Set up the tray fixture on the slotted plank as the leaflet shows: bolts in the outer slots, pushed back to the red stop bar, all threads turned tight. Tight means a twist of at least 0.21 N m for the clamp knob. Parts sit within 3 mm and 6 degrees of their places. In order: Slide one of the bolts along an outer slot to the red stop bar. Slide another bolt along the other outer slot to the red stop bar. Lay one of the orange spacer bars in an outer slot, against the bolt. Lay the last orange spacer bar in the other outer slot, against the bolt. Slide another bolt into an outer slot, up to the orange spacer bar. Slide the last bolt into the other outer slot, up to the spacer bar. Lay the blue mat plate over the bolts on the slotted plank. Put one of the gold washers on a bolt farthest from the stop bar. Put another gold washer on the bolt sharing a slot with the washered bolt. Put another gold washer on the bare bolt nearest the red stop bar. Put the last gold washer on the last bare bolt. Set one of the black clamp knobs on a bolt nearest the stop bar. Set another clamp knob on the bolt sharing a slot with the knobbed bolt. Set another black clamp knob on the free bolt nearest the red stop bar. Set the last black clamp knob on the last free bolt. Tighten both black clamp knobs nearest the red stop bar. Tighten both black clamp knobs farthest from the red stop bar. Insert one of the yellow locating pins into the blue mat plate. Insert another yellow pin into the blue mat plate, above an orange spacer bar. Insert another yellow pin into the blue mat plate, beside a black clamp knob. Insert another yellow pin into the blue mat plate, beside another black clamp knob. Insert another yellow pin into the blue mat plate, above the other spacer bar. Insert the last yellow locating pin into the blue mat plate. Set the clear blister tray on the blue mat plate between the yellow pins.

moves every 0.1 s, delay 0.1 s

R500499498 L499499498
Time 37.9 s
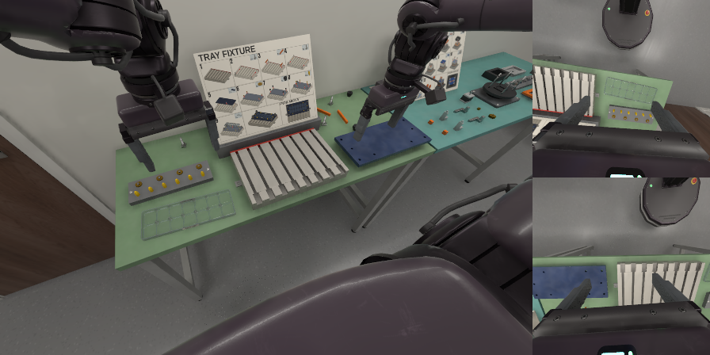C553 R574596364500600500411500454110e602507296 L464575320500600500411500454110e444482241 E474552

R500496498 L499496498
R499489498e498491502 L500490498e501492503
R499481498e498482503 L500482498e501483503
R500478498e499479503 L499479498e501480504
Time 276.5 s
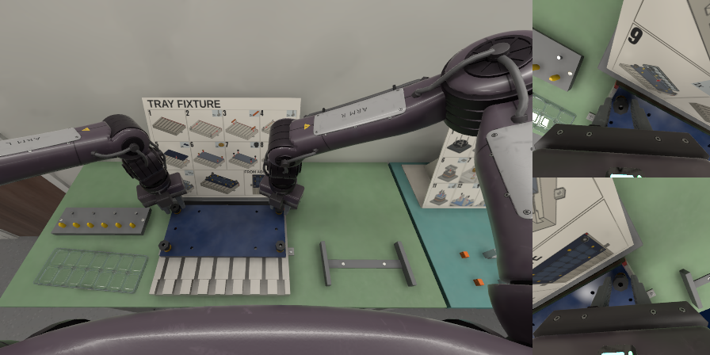C554 R513649329500600499598500478034e568533309 L434649328500600499579500561034e387551279 E500554

R501499499500442501500e495495499 L501499499500441500500e501505501
R501499499500442501500e501502500 L501499499500441500500
R502500499500442500500e501504501 L501499499500442500500
R501499499500441500500e498502501 L501499499500442501500
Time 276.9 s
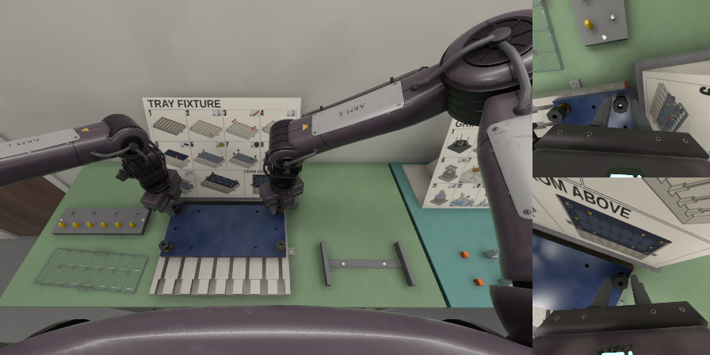C554 R513649329500600500578500563034e568531309 L434649328501600500501500600034e387553278 E500554

R500499499500442501500e497499500 L501500499500442501500
R500499499500442501500e499500500 L501500499500442500500
R501500499500441500500e499503501 L501499499500442500500
R502500499500444500466e499503501 L501498499500444500466
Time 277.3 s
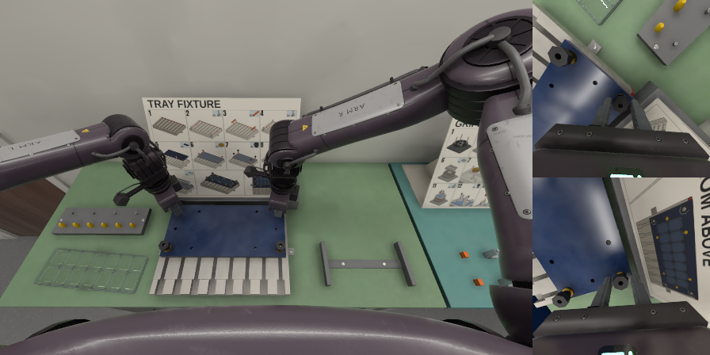C554 R513649329500600499499501600034e567531309 L434649328500600500423500563034e386556278 E500554

R501499499500454500500e502505501 L501499498500454500500
R501499499500467500500 L501499499500467500500
R501500499500483500500 L501499499500482500500
hold
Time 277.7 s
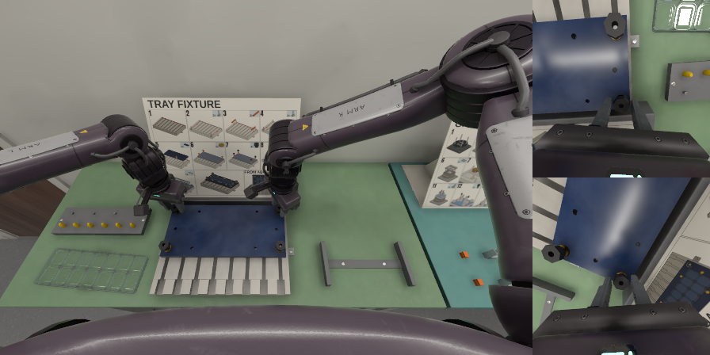C554 R513649329501600499440501580027e567531309 L434649328501600500400501505027e386557277 E500554

hold
R501499499500500501500
hold
hold
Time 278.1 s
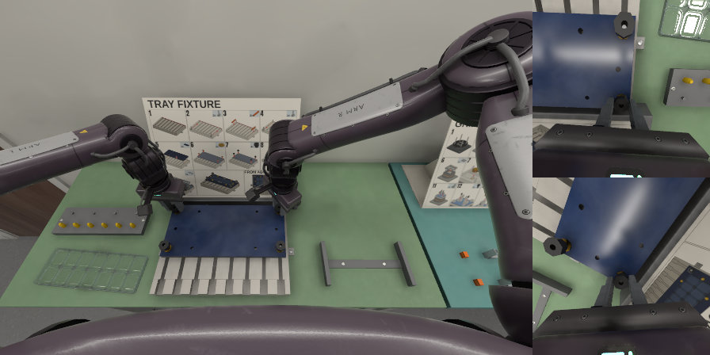C554 R513649329500600499440500580027e568531309 L434649328501600500400501505026e386557277 E500554

R501500498500525500500 L501499499500525500500
R500500498500550500500 L501499499500550500500
R501499499500557500500 L501499499500557500500
R501499499500558500500 L500499499500558500500e502493504
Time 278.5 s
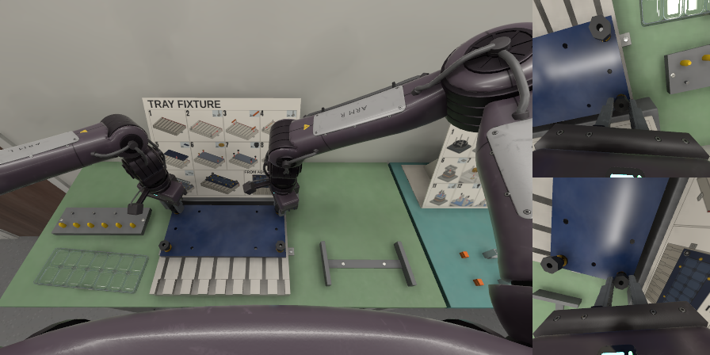C554 R513649329500600499484501599027e571537310 L434649328501600499414501551026e386556277 E500554

R501500500500559500500 L500499499501559500500
R501500500501559500500 L500499499501559501500
R501500500501559500500 L500499500501558501500
R501500501501558499500e503515500 L500499500501558500500e504493506
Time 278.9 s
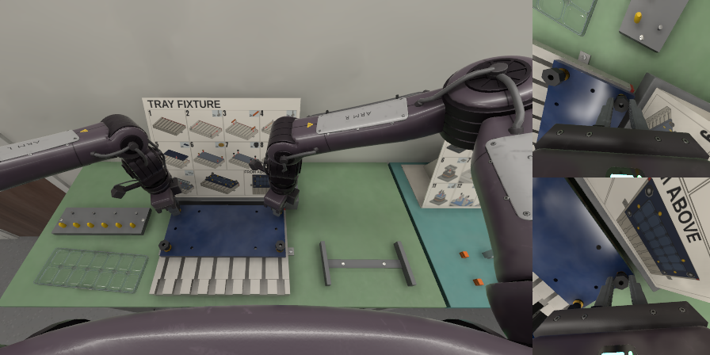C554 R513649329500600499568501574027e576545310 L434649328501600499486501599026e386554278 E500554

R501499501500558499500 L500499500501558500500
R501499501501558499500 L500499501501559500500
R502500501501558499500 L500499501501559501500
R502500501501559500500e504512499 L500499501501558500500e504493504
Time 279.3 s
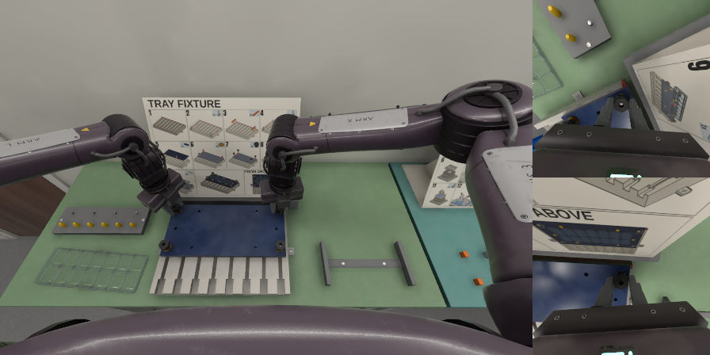C554 R513649329500600499598500482027e578552310 L434649328501600499577500564026e387551280 E500554

R502500501501559500500e500506500 L501499501501558500500
R502500500500558499500e499502500 L501500501502558500500
R503500500500558499500e497501501 L501500501501558500500
R503500500500558499500e497501501 L501499501501558499500
